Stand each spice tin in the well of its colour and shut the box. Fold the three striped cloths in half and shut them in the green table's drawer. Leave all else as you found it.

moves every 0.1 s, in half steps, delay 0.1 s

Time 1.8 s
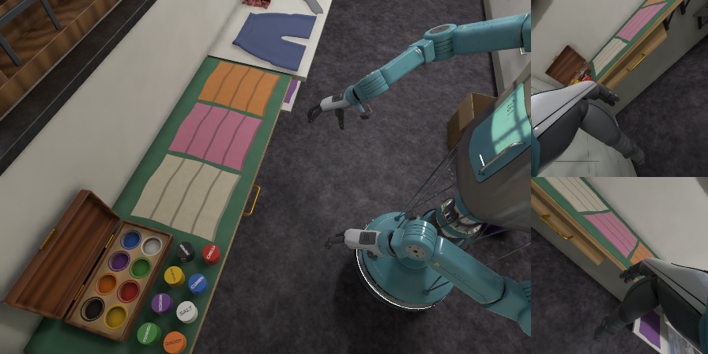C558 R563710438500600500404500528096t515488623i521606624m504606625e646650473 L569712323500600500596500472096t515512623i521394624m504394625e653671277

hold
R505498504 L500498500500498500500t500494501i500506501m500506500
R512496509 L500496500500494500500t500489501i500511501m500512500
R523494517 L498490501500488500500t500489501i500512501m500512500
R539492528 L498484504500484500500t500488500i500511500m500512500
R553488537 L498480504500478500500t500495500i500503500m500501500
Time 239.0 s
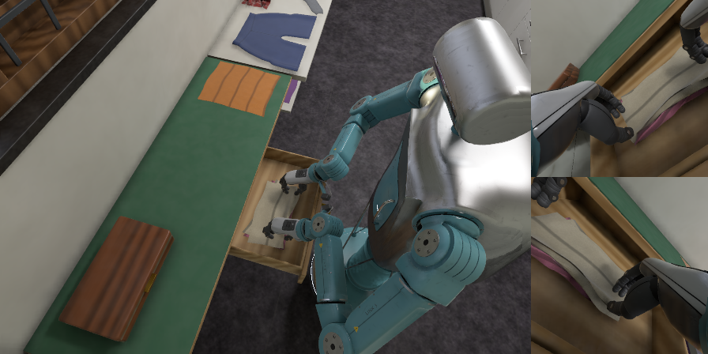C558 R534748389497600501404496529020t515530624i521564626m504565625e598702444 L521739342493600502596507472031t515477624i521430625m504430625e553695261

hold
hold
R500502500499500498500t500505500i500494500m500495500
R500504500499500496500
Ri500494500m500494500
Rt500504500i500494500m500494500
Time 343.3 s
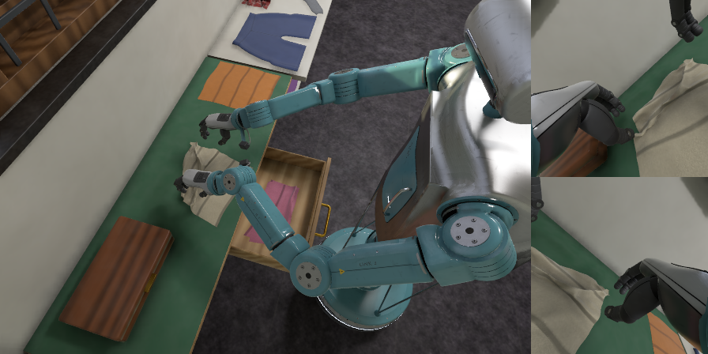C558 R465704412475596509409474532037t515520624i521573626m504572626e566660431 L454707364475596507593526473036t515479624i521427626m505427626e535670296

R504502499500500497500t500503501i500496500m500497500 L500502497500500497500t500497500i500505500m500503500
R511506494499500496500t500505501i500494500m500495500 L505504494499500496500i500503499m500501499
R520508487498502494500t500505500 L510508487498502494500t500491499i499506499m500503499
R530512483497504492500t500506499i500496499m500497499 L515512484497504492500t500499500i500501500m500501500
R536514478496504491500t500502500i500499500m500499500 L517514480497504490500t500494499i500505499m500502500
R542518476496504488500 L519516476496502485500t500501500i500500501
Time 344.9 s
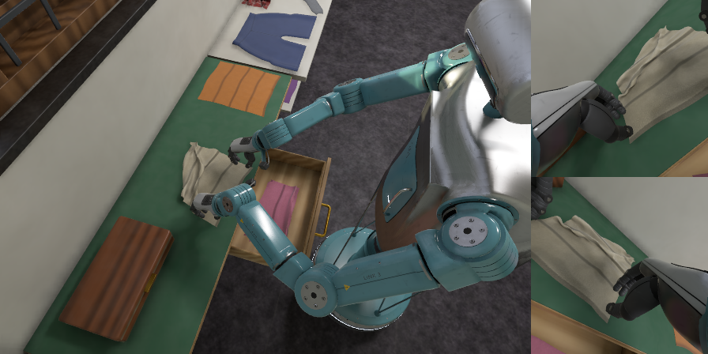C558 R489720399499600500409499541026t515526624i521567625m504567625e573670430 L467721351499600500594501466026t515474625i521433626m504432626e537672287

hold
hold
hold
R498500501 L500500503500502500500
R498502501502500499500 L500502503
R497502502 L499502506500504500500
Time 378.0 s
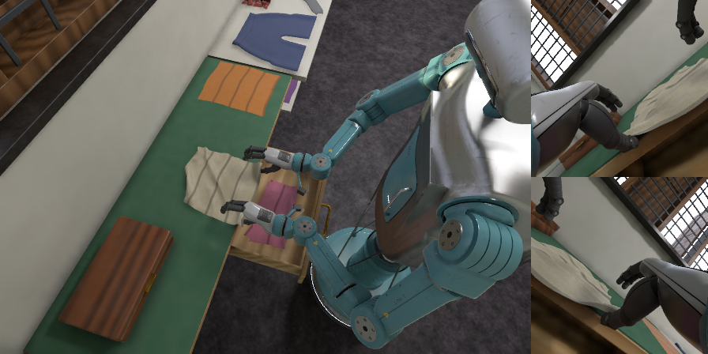C558 R500719398431569521434428519065t515507624i521587626m504587625e598687437 L486719351431569520566572481064t515493624i521413625m504413625e572693273

R496488501 L496488501
R491492502 L491492502
R490496503 L490496503
R490496503 L489496506
R490496503 L490496503
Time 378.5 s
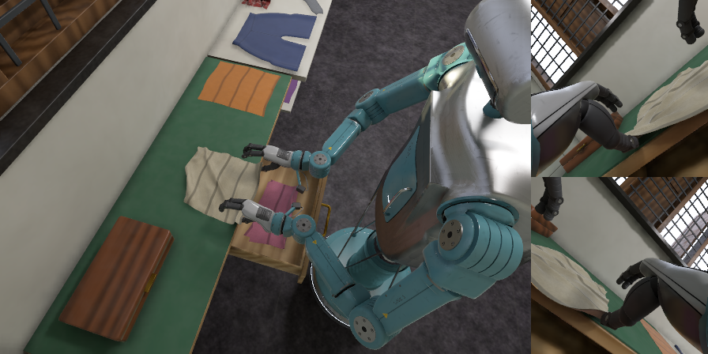C558 R498717399431569521434428519065t515507624i521587626m504587625e597687437 L484717351431569520566572481064t515493624i521413625m504413625e571693274

L493498500
R496500501 L496500501
hold
hold
hold
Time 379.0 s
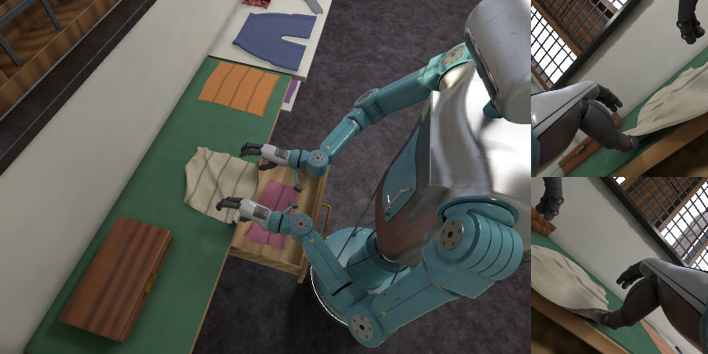C558 R497716399431569521434428519065t515507624i521587626m504587625e596686437 L482716351430569520566572481064t515493624i521413625m504413625e570692275

hold
hold
R500502500499500498500t500501500m500499500 L500502500499500498500t500499500i500501500m500501500
R502504499498500494500t500505500i500496500m500495500 L500504500499500496500t500495500i500505500m500505500
R502504499497500492500 L502504499500500493500
R503504500498500494500t500504500i500496500m500495500 L502504499497500492500t500495500i500505500m500505500
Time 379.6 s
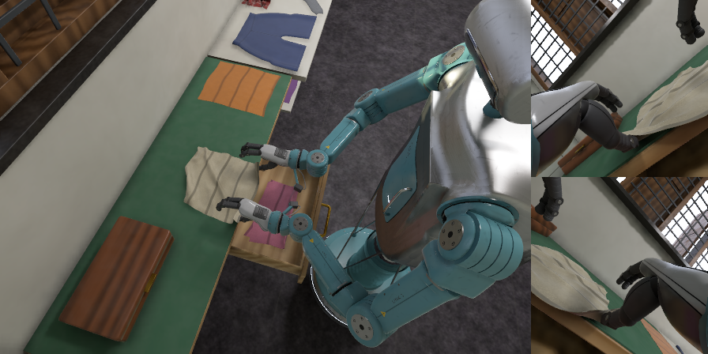C558 R497716399432571520432429520062t515508624i521586626m504585625e596686437 L483717352432570520567571481062t515492624i521415625m504415625e569692275

R501504502498500494500t500504500i500496500m500495500 L503504500498500494500t500496500i500505500m500505500e488494494
R500506500497500492500t500504500i500495500m500495500 L501504502498500494500t500496500i500505500m500505500e488494494
R502504499500500493500t500504500i500495500m500495500 L500504500498500494500t500496500i500505500m500505500e493496498
R503504498500500493500t500504500i500495500m500495500 L502504499498500491500t500496500i500505500m500505500e496498498
R502504499498500494500t500504500i500495500m500495500 L502504499498500491500t500496500i500505500m500505500
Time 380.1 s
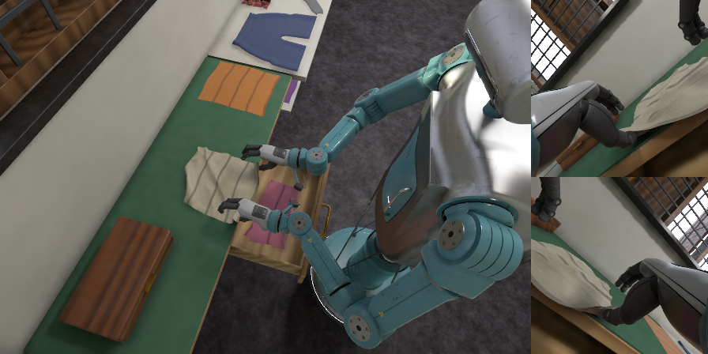C558 R497718399437575519428434521047t515515624i521578626m504576625e596686437 L483718351437575518572566479045t515484624i521424625m504424625e567691273

R500504500498500494500t500504500i500494500m500495500 L502504499498500494500t500496500i500505500m500505500
R503504500497500492500t500504500i500494500m500495500e495492506 L503504500498500494500t500496500i500505500m500504500
R503504500497500492500t500504500i500494500m500495500 L503502500498500494500t500496500i500505500m500505500
R503504500498500494500t500504500i500494500m500495500 L502502499498500494500t500495500i500505500m500504500
R502504499500500493500t500505500i500494500m500495500 L502504499497502492500t500495500i500505500m500504500
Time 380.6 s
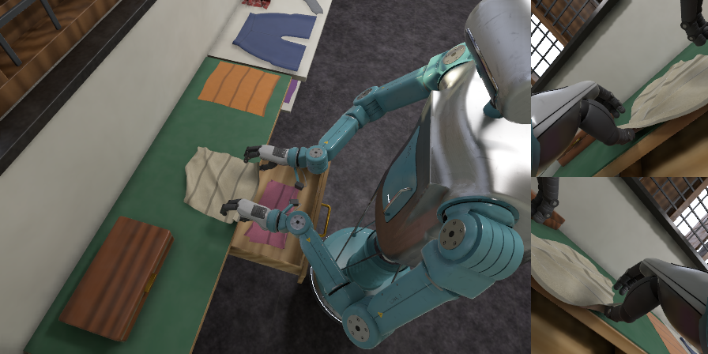C558 R498719399442580517423440523032t515521625i521569626m505568625e595685438 L484719351441579517576561478032t515479625i521432625m504431625e566690273

R502502499500500493500t500505500i500494500m500495500 L502504499498500491500t500495500i500505500m500505500
R502502499498500494500t500505500i500494500m500495500 L503504500500500493500t500495500i500505500
R503504500497500492500t500505500i500494500m500495500 L503504500498500494500t500495500i500505500m500505500
R503504500497500492500t500505500i500494500m500495500 L502504499497500492500t499495500i500505500m500505500
R503502500498500494500t500505500i500493500m500495500 L502502499497500492500t499495500i500505500m500505500
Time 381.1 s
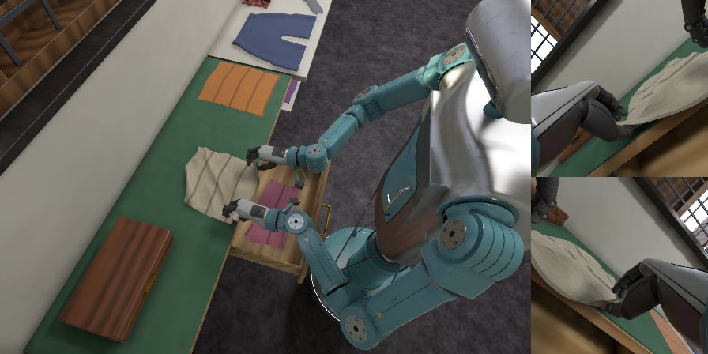C558 R499720398448584516420445524017t515528625i521560626m505560625e595685438 L485720351447583515580555477017t516471625i521440625m504438625e564690273

R503502500498500494500t500505500i500493500m500495500 L504502499498500494500t500495500i500505500m500505500
R503504500500500493500t500505500i500493499m500495500 L504502499500500493500t500495500i500505500m500505500
R502504499500500493500t500506500i500493499m500495500 L503504500500500493500t500495500i500506500m500505500
R503502498497500492500t500506500i500494499m500495500 L502502499498500494500t500494500i500506500m500505500
R503502498498500494500t499506500m500495500 L502502499498500494500t500494500i500506499m500505500
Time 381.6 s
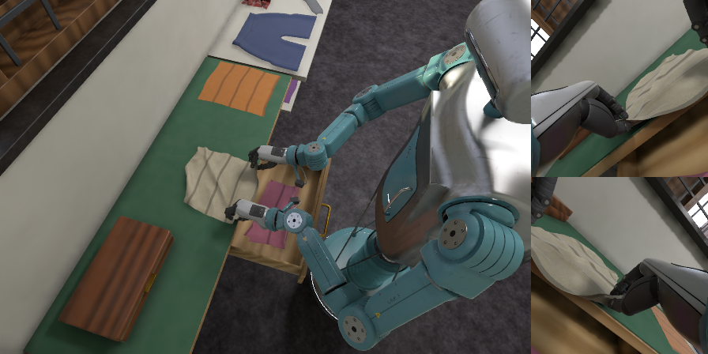C558 R500721398452587515417450524002t516535625i521550625m505553626e594684438 L486721351452587514583550476003t515464625i521446626m504445625e563689273

R503502500499500496500t499507500m500495500 L502502499t500494500i500505499m500505500
Rt500507499i500498499m500498499 L502502499499500498500t500492500m500505500
Rt501512496i499494497m500497498 Lt500492499i500504499
Rt502519493i498489496m500494497 Lt501492497i499506498m500502499
Rt503524490i498487494m500492496 Lt501483494i498512495m500506497
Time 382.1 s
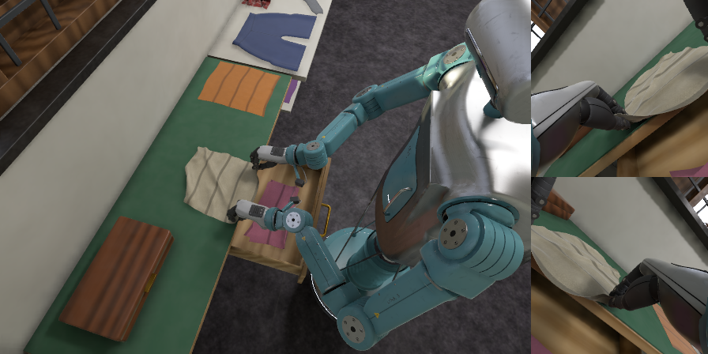C558 R500722398455588513415453525000t514537626i521548625m504549625e594684439 L486722350454588513585547475000t515461626i522449626m504451626e563689273

Rt503524491 Lt502475491i498515493m501508496
Lt503474491i498515493m501508496
Rm501494497 Li499516493
hold
Li495515493
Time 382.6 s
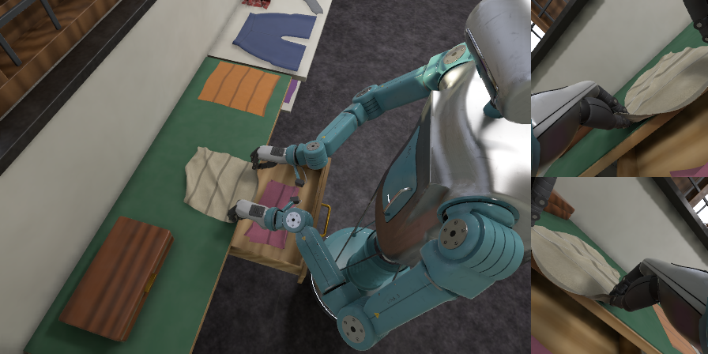C558 R500722398455588514415453525000t514540625i522548625m503548625e594684439 L486722350454588513584547475000t516458626i525450626m504455625e563689273

L500498503
hold
hold
hold
hold
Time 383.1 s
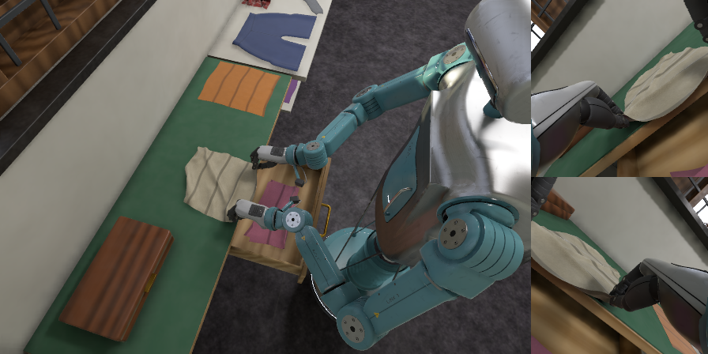C558 R500722398455588514415453525000t514540625i522548625m504548625e594684439 L486721350454588513585547475000t515457626i517448626m504455624e563689273

R497496500499500498500 L500496500500500497500
R496490501498500497500 L497492500499500496500
R494482502498500494500 L493482500497500492500
R491476504497500490500 L490474503496500488500
R488468504496500485500 L488468504496500485500
R488464504495500484500 L487466502495500484500
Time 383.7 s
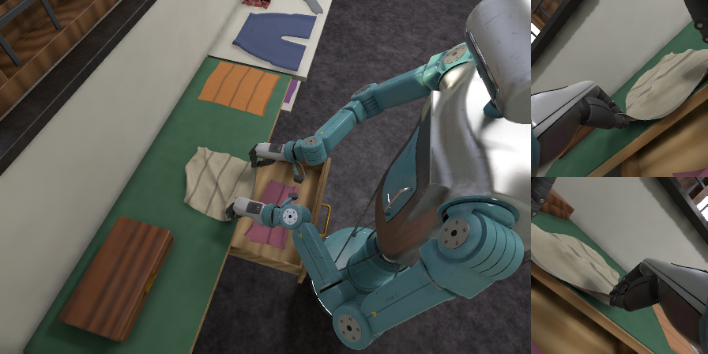C558 R499718399461591512413459526000t514540625i522548625m504548626e591682440 L485717351461591511588541475000t515457626i517448626m504455624e558686274

R486462505495500484500 L487464502495500484500
R486464505495500484500e470474507 L488464504495500484500
R491470504496500485500 L491470504496500485500
R492478503497500490500 L492478503497500490500
L496488501
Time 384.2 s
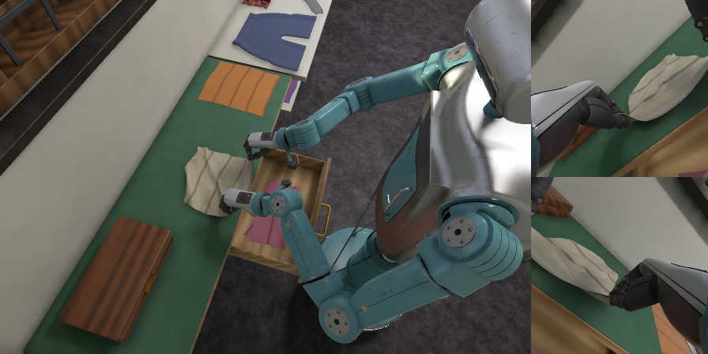C558 R496709400474596508408473527000t514540625i522548625m504548626e584676441 L482709352474596508592527473000t515457626i517448626m504455624e550682277

hold
R500500500
hold
hold
R500492500e508506491 L500494500
R500476500e521510471 L500478500e519498516
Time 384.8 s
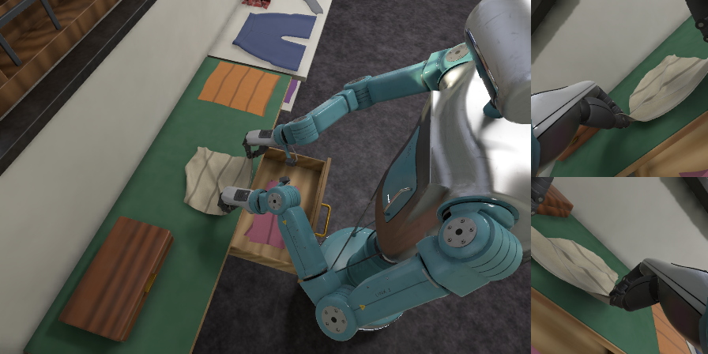C558 R496708400475596507407474527000t514540625i522548625m504548626e584676441 L482708352475597507593526473000t515457626i517448626m504455624e549682277

R502460499e531504454 L500460500e533492527
R502450499e531492449 L502450499e536484531
R500450500501500502500e527484452 L502448499e530476530
R498456501e522480456 L500456500e528474527
R500460500500500500500e520478457 L500460500e527472525
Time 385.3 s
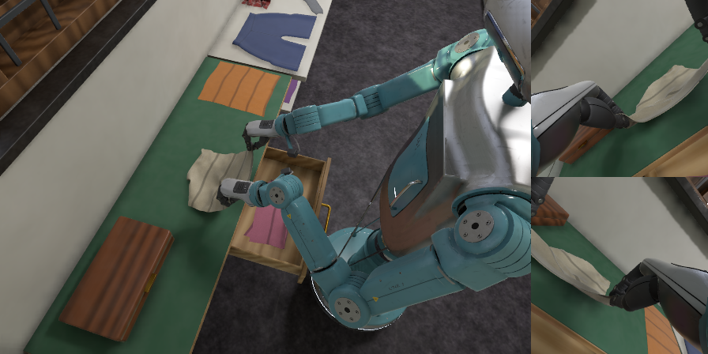C558 R496695400474596507407473527000t514540625i522548625m504548626e591674428 L482695352475597508593526473000t515457626i517448626m504455624e558677284

R500468500e521476454 L500468500e528472527
R500480500e522480453 L500480500e531478527
R500496500e516494465 L500494500e521492521
Re507504482 Le510502510
hold
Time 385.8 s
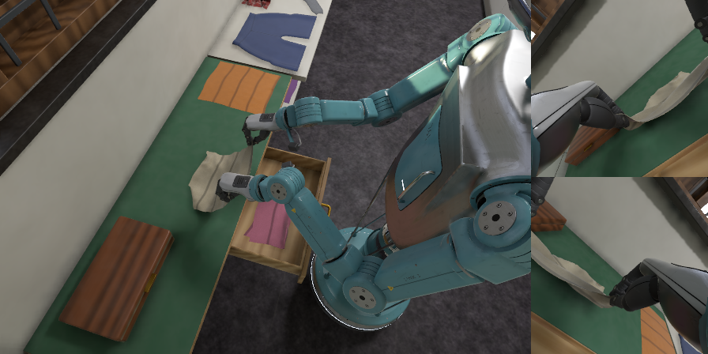C558 R496691400475597507407474527000t514540625i522548625m504548626e596671418 L482691351475597507593526473000t515457626i517448626m504455624e564673290

R500496500500500500500
hold
hold
R498496501499500498500 L498496501499500498500
R498490501499500496500e488492514 L498490501499500496500
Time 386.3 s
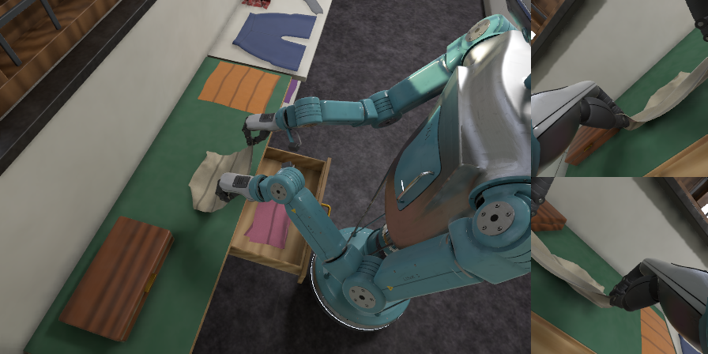C558 R496690400475597507407474527000t514540625i522548625m504548626e595671418 L482690351475597507593526473000t515457626i517448626m504455624e563673290

R501480502498500494500e478482524 L500480503498500494500
R500470503498500491500e472476529 L500470503498500491500
R500462503497500490500e466470528 L500462503497500490500
R500458503496500488500e463466528 L498458501496500488500e461474505
R500456503495500486500e462462526 L498456501495500486500e453468498
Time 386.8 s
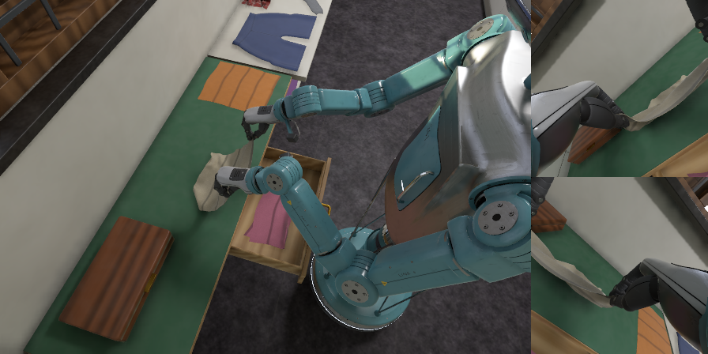C558 R497682400483598505406482528000t514540625i522548625m504548626e588664425 L482682352483598505595518473000t515457625i517447626m504455624e557669292

R501458504496500485500e464460525 L501458502495500486500e458470504
R504458505496500485500e465460524 L504458502496500485500
R507458502496500488500e470460523 L507458500498500487500
R510460500497500490500e475462524 L510460497497500490500
R514460499497500490500e478464524 L514460499496500491500
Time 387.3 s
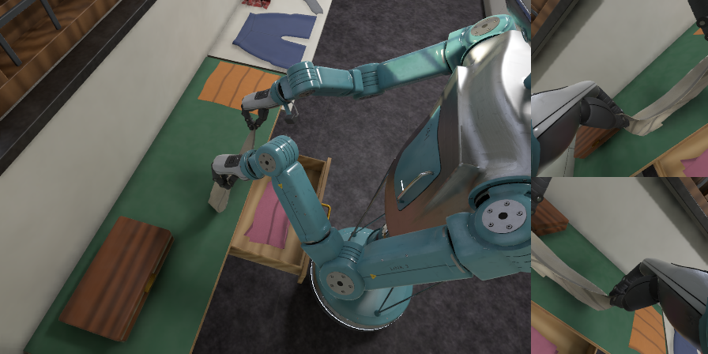C558 R498671401494600501404494528000t514540625i522548625m504549626e580654432 L484671352494600502596506472000t515457625i517447626m504455624e548662295

R519462498498500491500e481464524 L517462500497500492500e477478503
R520464497498500491500e485466524 L520464497498500491500e476474491
R522464496498500491500e486468521 L522466493497500490500e478476494
R525466496496500491500e490476513 L524468495497500490500
R529474495496500491500 L528474494498500491500
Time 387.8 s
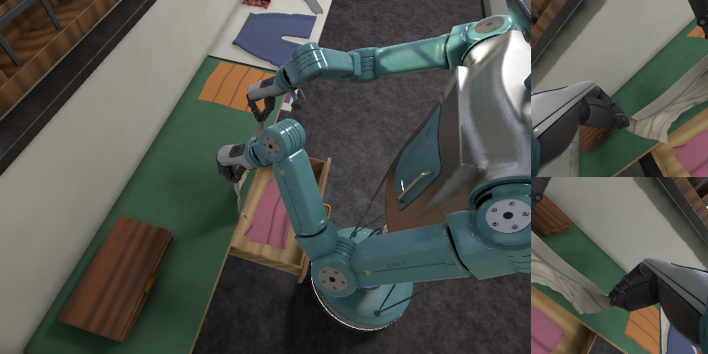C558 R504662400501600500404501528000t514541625i522548625m504549626e576647437 L489662351502600499596498472000t515457625i517447626m504455624e543657295

R532480493498500491500 L532478493497500492500
R533488490498500491500 L536490491497500492500
R533496490498500494500 L534498492498500494500
R531504491499500496500 L530504493498500494500
R527506492499500496500 L525504493e503504490
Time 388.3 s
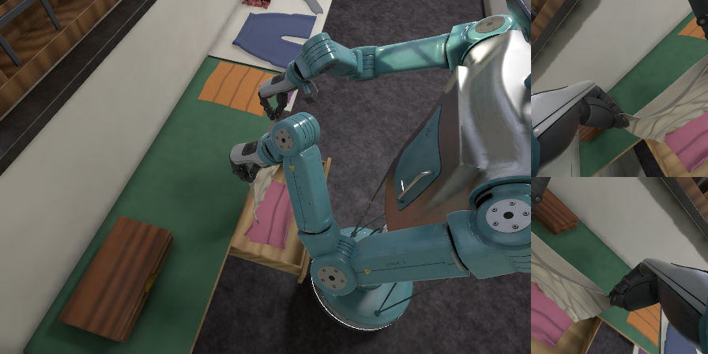C558 R513659398508600497404508528000t514541625i522548625m504549626e576646438 L499659349508600497596491472000t515457625i517447626m504455624e543657295

R521506494499500496500 L520504493499500496500e498498481
R515504496 L515506494e493494478
R510504497 L510504497e495494484
R506502498 L506502498e498498491
R502500499499500498500 Le498498497
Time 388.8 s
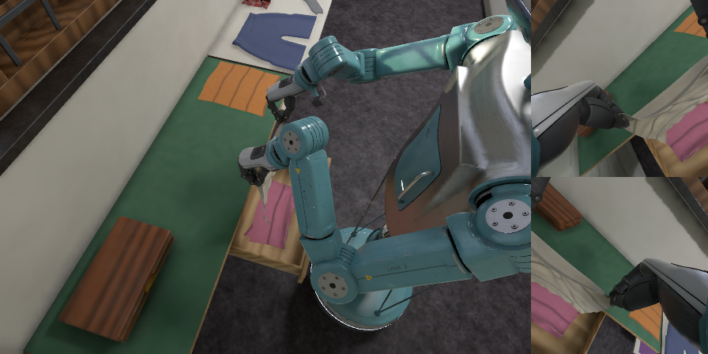C558 R517660397510599497405510528000t514541625i522548625m504549626e578648438 L503660347510599497596490473000t515457625i517447626m504455624e543657291

hold
hold
hold
hold
hold
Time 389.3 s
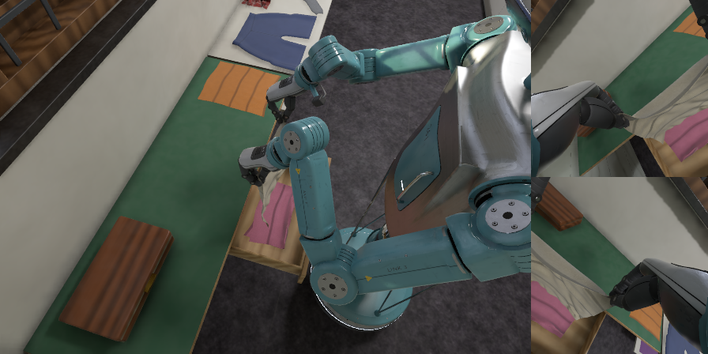C558 R517660397510599496405511528000t514541625i522548625m504549626e577648437 L503660347510599497596490472000t515457625i517447626m504455624e543656291

hold
hold
hold
hold
hold
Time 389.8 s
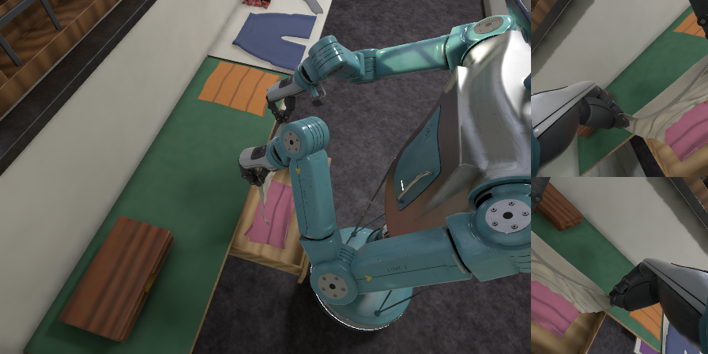C558 R517660397510599496405511528000t514541625i522548625m504549626e577648437 L503660347510599497596490472000t515457625i517447626m504455624e543656291

hold
hold
hold
hold
hold
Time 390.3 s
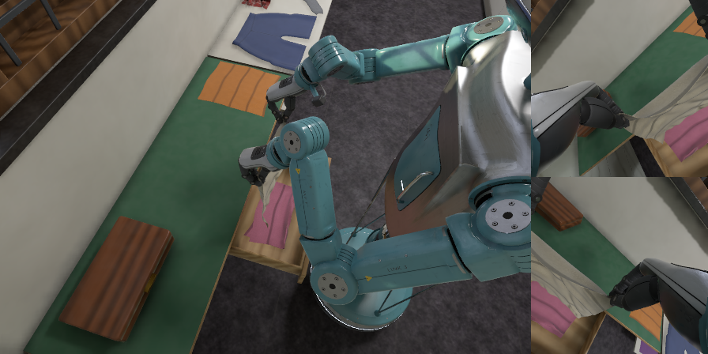C558 R517660397510599496405511528000t514541625i522548625m504549626e577648437 L503660347510599497596490472000t515457625i517447626m504455624e543656291

hold
hold
hold
hold
hold
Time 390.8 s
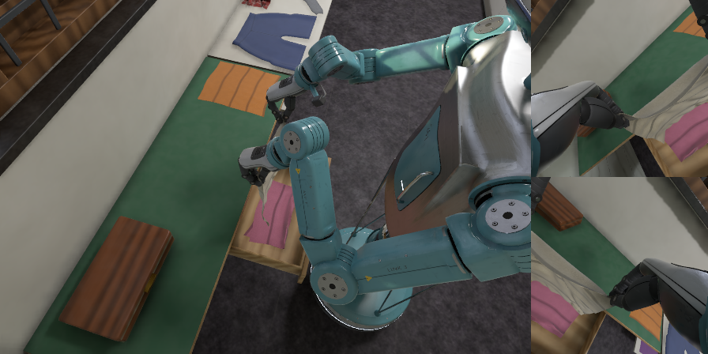C558 R517660397510599496405511528000t514541625i522548625m504549626e577648437 L503660347510599497596490472000t515457625i517447626m504455624e543656291

hold
hold
hold
hold
hold
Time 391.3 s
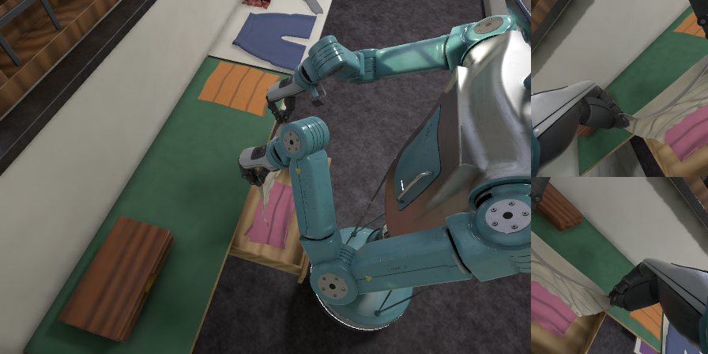C558 R517660397510599496405511528000t514541625i522548625m504549626e577648437 L503660347510599497596490472000t515457625i517447626m504455624e543656291

hold
hold
hold
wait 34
R503502500 L503500500
R504502499 L504502499
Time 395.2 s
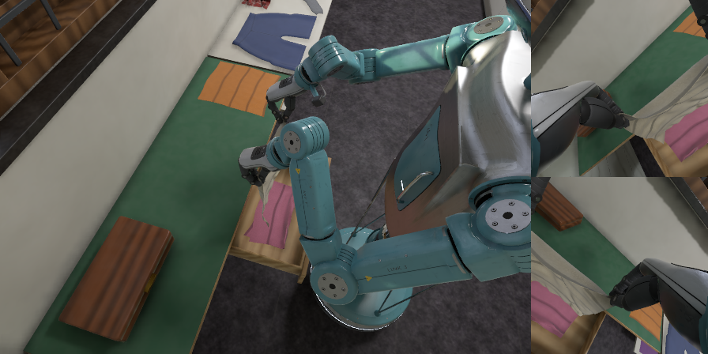C558 R517660397510599496405511528000t514541625i522548625m504549626e577648437 L503660347510599497596490472000t515457625i517447626m504455624e543656291

R509504498e503498508 L509506498
R512508496e504496512 L512508496
R515510496e506498515 L516510495
R518512494e508500514 L521514494e508508484
R522516493501500502500e509496518 L522516493e510508480
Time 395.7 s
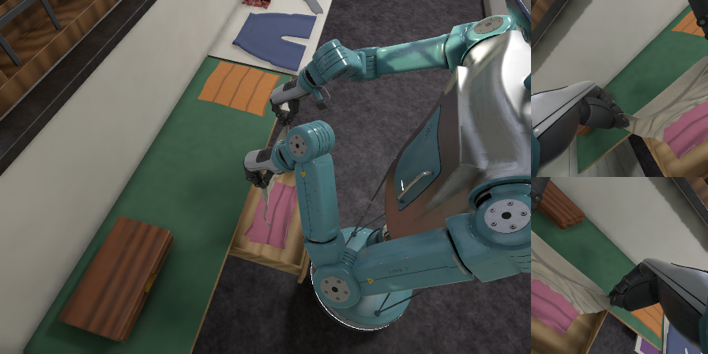C558 R521662396510599497405511528000t514541625i522548625m504549626e579648440 L507663346510599497596490472000t515457625i517447626m504455624e545658288

R525518493e509494521 L524516492
R525516493e507490522 L525516493
R525516493e506488521 L525516493
R525516493e506488521 L525516493
R526516491500500500500e504490519 L524516492
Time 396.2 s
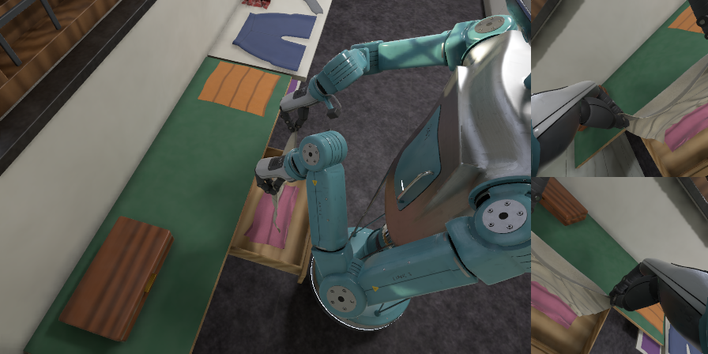C558 R527667394509600497404510528000t514541625i522548625m504549626e581646445 L513667345510599497596490472000t515457625i517447626m504455624e548661285

R525516493e507498512 L524518492501502502500
R525518493e509508506 L527518492
R525518493500500500500e511512502 L527516492500500500500
R525518493 L525518493
R524520492 L522520493
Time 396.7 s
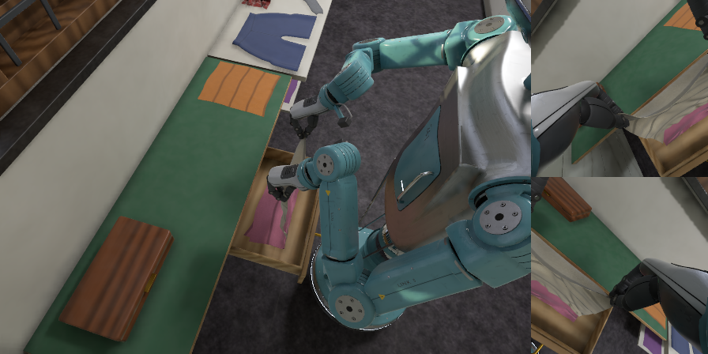C558 R534671392509600498404509528000t514541625i522548625m504549626e583646448 L519671343509600498596491472000t515457625i517447626m504455624e553665281

R522522493 L522522493
R518522494 L521522494
R518524494 L516524495499500498500
R516526495500498497500 L515526496
R513528498 L513526498499500498500
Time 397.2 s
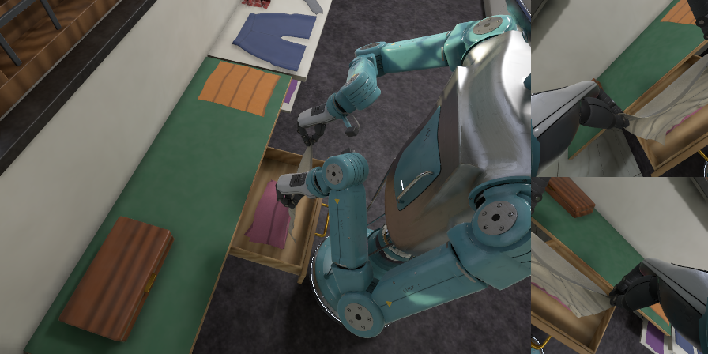C558 R539677390509600498404509528000t514541625i522548625m504549626e586650448 L525677341510600497595490472000t515457625i517447626m504455624e558668278

R507528500 L508528497
R500528500 L500530500
R494530502 L493530500
R487528502 L488528504
R484526505 L484526505
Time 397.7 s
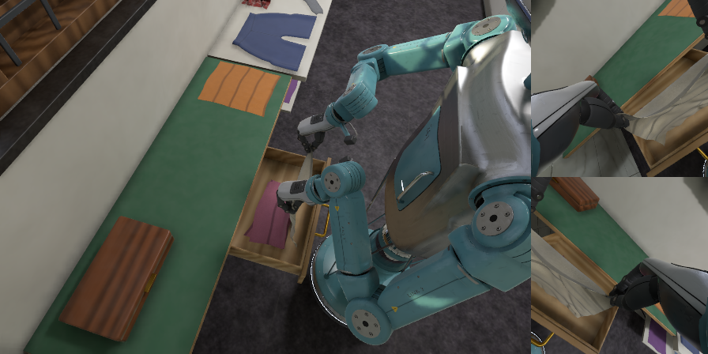C558 R539686390510599498404510527000t514541625i522548625m504549626e590654448 L525686341510599497595489472000t515457625i517447626m504455624e563670274

R484524505 L482524506
R482524506 L481524504
R479524506 L481524504
R479522506 L479522506
R479522506 L479522506
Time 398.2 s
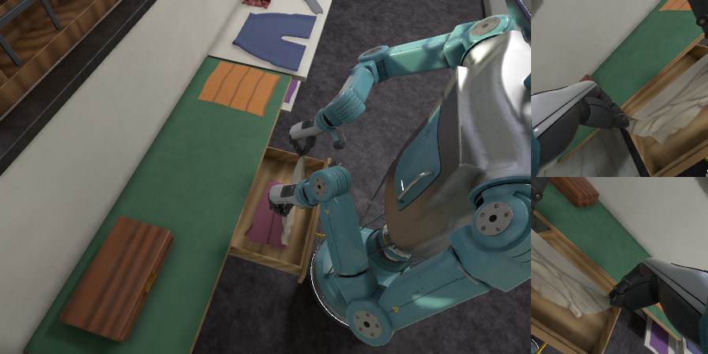C558 R535692392510599498404510527000t514541625i522548625m504549626e591654448 L520692342510599497595489472000t515457625i517447626m504455624e563670274

R479522506 L479522506
R479522506 L480522507
R482520506e497496500 L482520506
R484516505 L484516505
R488510504 L488512501
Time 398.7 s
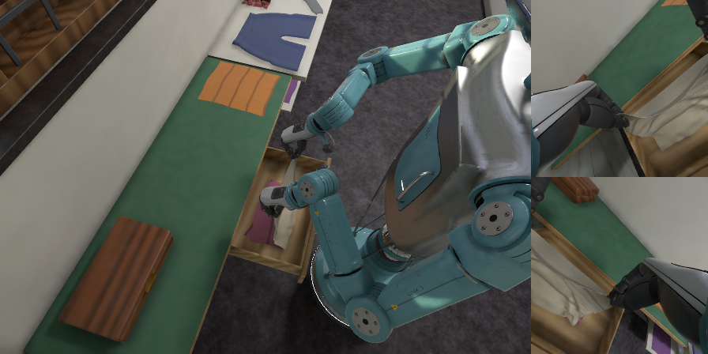C558 R529697393510599498404510527000t514541625i522548625m504549626e590655448 L515697344510599497595489472000t515457625i517447626m504455624e563670275

R494508502 L494508502
L497504500
hold
hold
hold
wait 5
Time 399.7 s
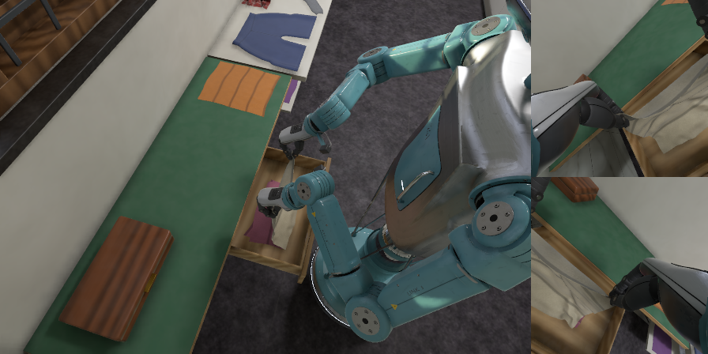C558 R528699394510599498404510527000t514541625i522548625m504549626e590655447 L514699344510599497595490472000t515457625i517447626m504455624e563670276

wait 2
R497502500 L497502502
R494506502 L494506502
R488510504 L490510503
R484516505 L485514504
R482520506500502500500 L481518504
R479522506 L478522507501500502500
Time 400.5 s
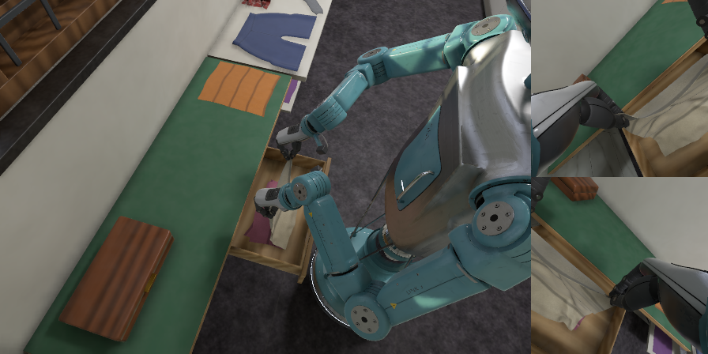C558 R526701394510599498404510527000t514541625i522548625m504549626e590655447 L512701345510599497595489472000t515457625i517447626m504455624e562670276

R478522507 L478524507
R476522508500500503500 L478522507
R476522508 L476522505e491496504
R478522507 L476522505501500502500
R478522507 L476522505
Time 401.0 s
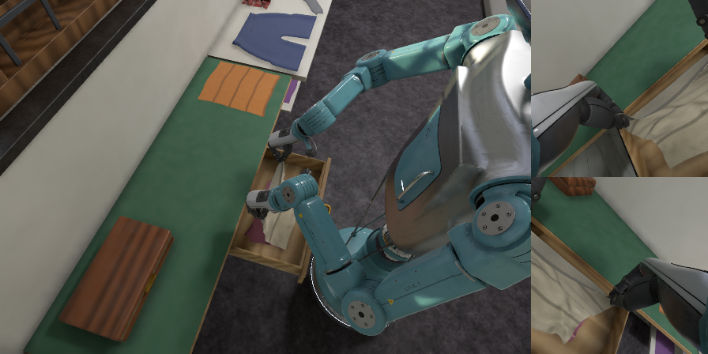C558 R520707396509600497405510528000t514541625i522548625m504549626e589656445 L505707347510600497595490472000t515457625i517447626m504455624e561670279

R478522507 L476522505
R478522507500500503500 L476522505501500502500
R476522508 L478522507501500504500
R478522507501500504500 L478522507501500504500
R478520507 L476522505501500504500
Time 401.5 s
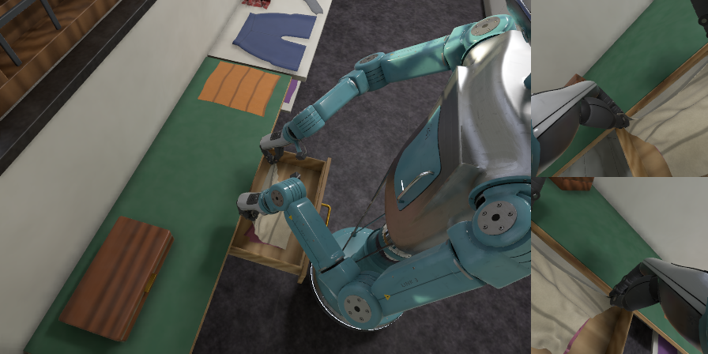C558 R514713398508600497404509528000t514541625i522548625m504549626e588656442 L499713348508600498596492472000t515457625i517447626m504455624e559669281

R478522507501500504500 L476522505501500504500
R475522507502500506500 L478522507501500504500
R479524506502500506500 L478522507501500504500
R484524505502500506500e496500491 L482524506502500506500
R496526501502500506500 L496526501503500508500
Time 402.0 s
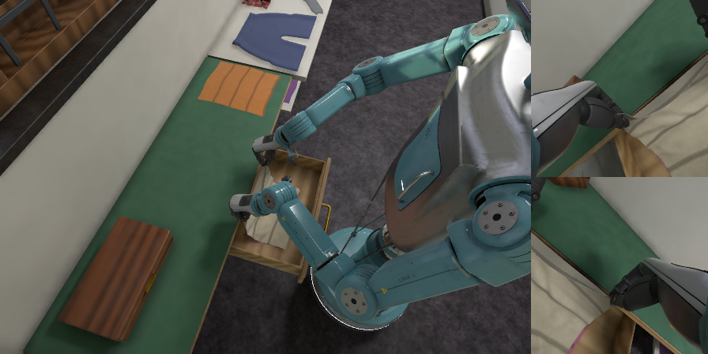C558 R507720400504600499404504528000t514541625i522548625m504549626e586657438 L492719350504600499596496472000t515457626i517447626m504455624e558669285

R506526498502500509500 L510526497503500508500
R521524494502500509500 L518524494502500509500
R528520494502500506500 L525520493503500508500
R527518492502500506500 L527518492502500506500
R527520492502500506500 L528520491502500506500
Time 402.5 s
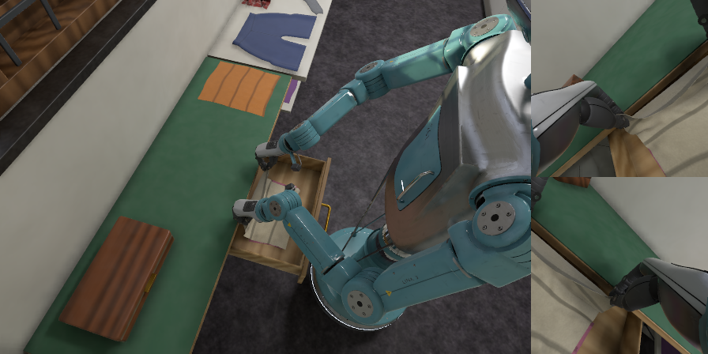C558 R510725399498600501404498528000t514541625i522548625m504549626e590660438 L495725349498600501596503472000t515457626i517448626m504455624e563672283

R527520492502500506500 L528520491501500504500
R527520492501500504500 L527520492501500504500
R527520492501500504500 L525520493501500504500
R525522493501500504500 L525520493501500504500
R525522493501500504500 L527520492501500504500
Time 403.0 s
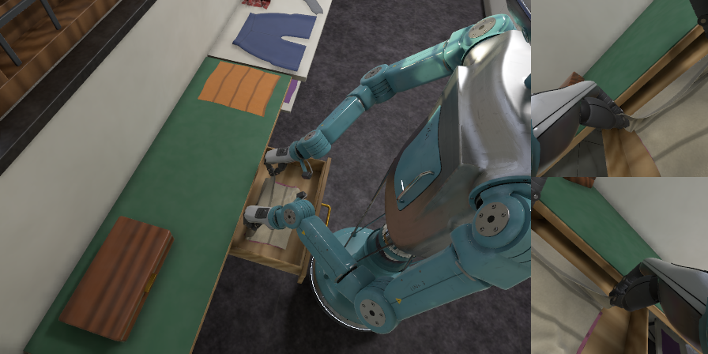C558 R517731397492600502404492528000t514541625i522548625m504549626e597665438 L503731347493600502596508472000t515457626i517448626m504455624e572675279

R527520492e513510500 L527522492501500504500e519506486
R527520492502500503500e513508500 L525522493
R525522493501500504500 L524522492502500503500
R524522492 L524520492502500503500
R524520492501500502500 L527520492500500503500
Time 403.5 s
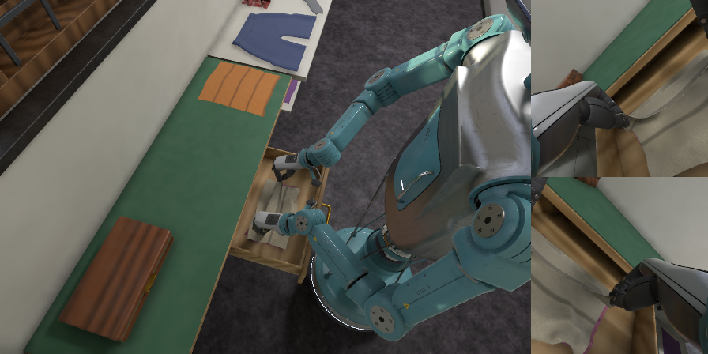C558 R523736395489599503405489528000t514541625i522548625m504549626e600667438 L509736345489599504595511472000t515458626i517448626m504455624e576676276

R524518492501500502500 L525518493500500503500
R524516495501500502500 L521516494
R519514496501500502500 L518514494501500502500
R515512496 L514512495
R509508496 L509508496
